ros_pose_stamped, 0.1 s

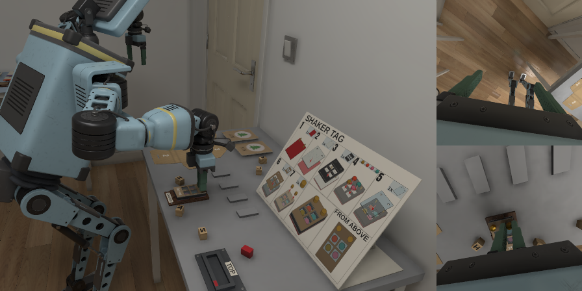R 190 -557 45, 0 -1 -100, -41 -91 1, 12. L 467 243 256, 0 0 -100, 0 -100 0, 110. Base. Camera -419 -1244 622, 63 64 -43, 72 -69 4
right_pose: {position: {x: 0.1905, y: -0.5573, z: 0.0452}, orientation: {x: 0.977, y: -0.212, z: 0.002, w: 0.004}}
right_gripper: {position: 0.0120}
left_pose: {position: {x: 0.4674, y: 0.2426, z: 0.2556}, orientation: {x: 1.000, y: 0.001, z: 0.000, w: 0.000}}
left_gripper: {position: 0.1100}
base: {forward: 0.0000, left: 0.0000, turn_left: 0.000}

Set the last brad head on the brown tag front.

right_pose: {position: {x: 0.1905, y: -0.5573, z: 0.0402}, orientation: {x: 0.977, y: -0.212, z: 0.002, w: 0.004}}
right_gripper: {position: 0.0000}
base: {forward: -0.0001, left: -0.0002, turn_left: 0.000}
